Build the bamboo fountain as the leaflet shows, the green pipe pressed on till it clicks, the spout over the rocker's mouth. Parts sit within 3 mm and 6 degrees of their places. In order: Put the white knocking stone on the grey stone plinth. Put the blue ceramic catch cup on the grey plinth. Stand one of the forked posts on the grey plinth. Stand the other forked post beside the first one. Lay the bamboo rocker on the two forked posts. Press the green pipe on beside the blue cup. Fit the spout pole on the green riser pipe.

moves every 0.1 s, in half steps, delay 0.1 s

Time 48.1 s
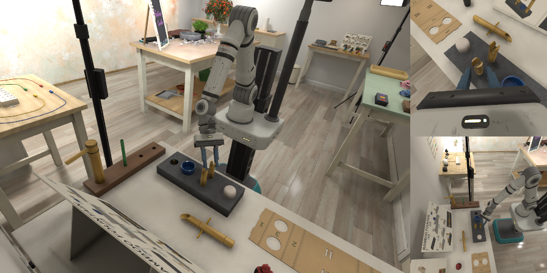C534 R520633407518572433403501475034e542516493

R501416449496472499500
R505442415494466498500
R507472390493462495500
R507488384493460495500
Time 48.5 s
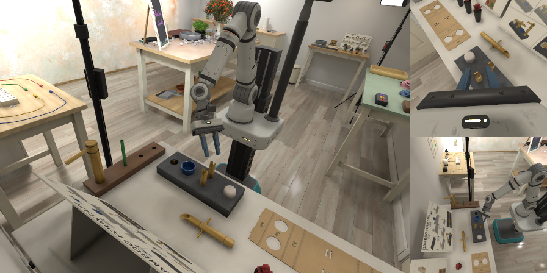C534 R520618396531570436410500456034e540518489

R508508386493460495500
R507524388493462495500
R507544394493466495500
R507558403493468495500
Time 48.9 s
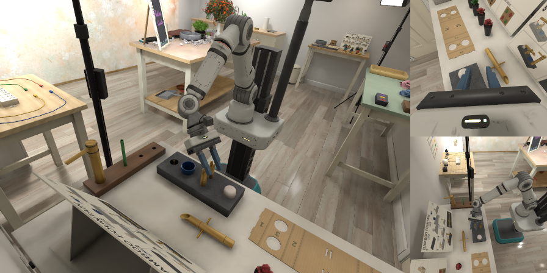C534 R521620373550567445425501433034e531533469

R506572411495470496500
R505582419495472496500
R506582430495476496500
R505576443495480496500
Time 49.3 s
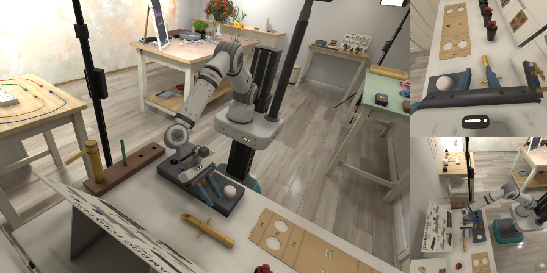C534 R522633357561564454439501421034e526550455

R504558459497486497500
R502540475497490497500
R500518489498496499500
hold
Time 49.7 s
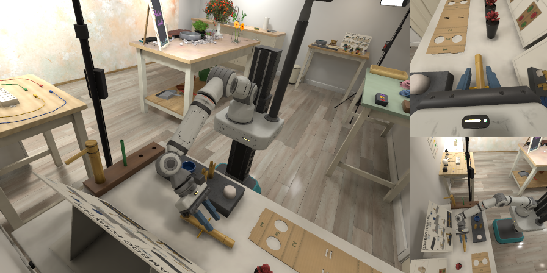C534 R523645348568562460449500414034e522570445

hold
hold
hold
R505510498500500500507
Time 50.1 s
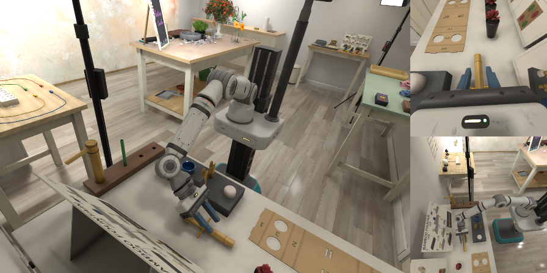C534 R522646348567562460449500414034e522570445

R512520496
R520534492499498502500
R520538490
R520538492
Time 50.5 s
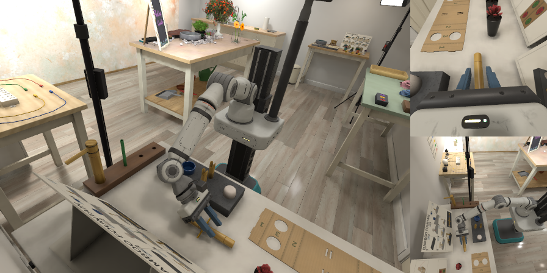C534 R526652346567563461450499413035e523573443

R513528492
R508514496
hold
hold
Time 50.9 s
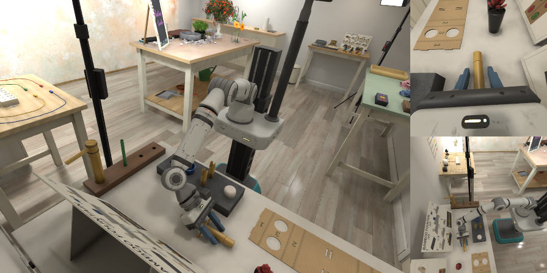C534 R527656345567563460450499413041e524575442

hold
hold
hold
R500500500500500500471
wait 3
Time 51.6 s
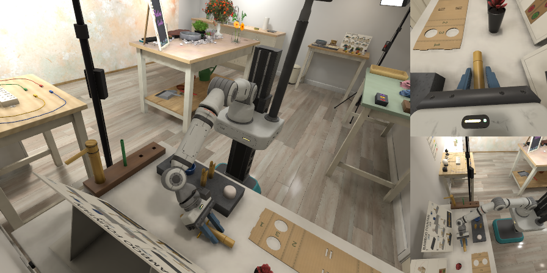C534 R527656345567563460450499414024e524575442

hold
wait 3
R500488500
R499472502
R501448509
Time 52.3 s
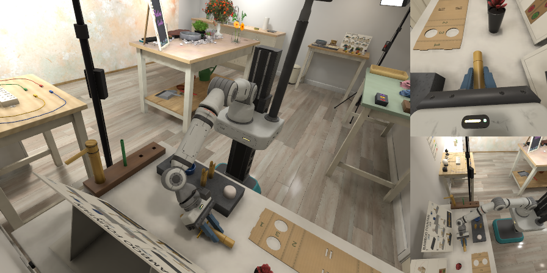C534 R527654345567562460450499414023e524574442

R500428519501502503500
R501414534502502505500
R502408549504502506500
R501412564506502508500
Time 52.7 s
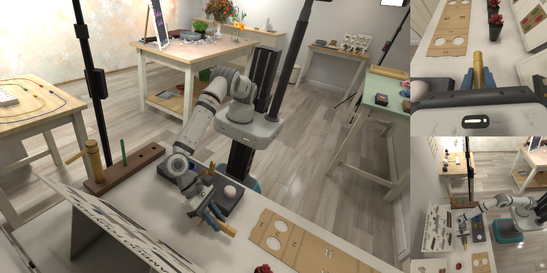C534 R528640350565564460449499414023e527558449

R502420573507502509500
R502438585507504511500
R502456596507504511500
R503476605509504512500
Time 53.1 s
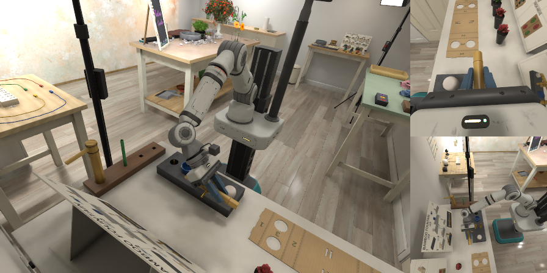C534 R528626366560570461446499416023e531539462

R503492607511504512500
R502508596510504514500
R501518577509502512500
R501526545
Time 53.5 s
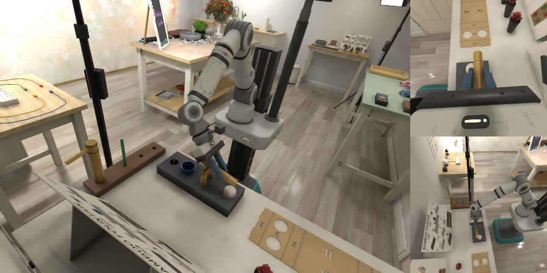C534 R529625386552577463443499418023e536527474

R498528516503500503500
R499520504
hold
hold
